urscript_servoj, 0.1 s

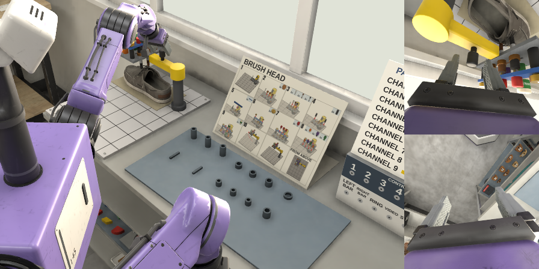R joints 150 52 57 121 -18 -108 93, 380 -188 334, 0 0 -100, 0 100 0, 94. L joints 156 50 -79 62 49 -41 -24, 196 917 237, 21 54 -82, -93 36 0, 51. Torso joints 751. Base. Camera 398 -591 1001, -3 79 -61, 100 3 0
servoj([2.6191, 0.9115, 0.9945, 2.1129, -0.3094, -1.8898, 1.6159]) # right
rq_move(0) # right
servoj([2.7232, 0.8678, -1.3826, 1.0860, 0.8488, -0.7096, -0.4213]) # left
rq_move(117) # left
set_torso([0.751])
set_base([0.000, 0.000, 0.0000])

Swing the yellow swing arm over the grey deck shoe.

servoj([2.6187, 0.9133, 0.9942, 2.1143, -0.3106, -1.8890, 1.6155]) # right
servoj([2.7477, 0.7282, -1.4586, 1.2172, 0.9348, -0.7584, -0.4639]) # left
rq_move(78) # left
set_base([0.000, 0.000, 0.0001])
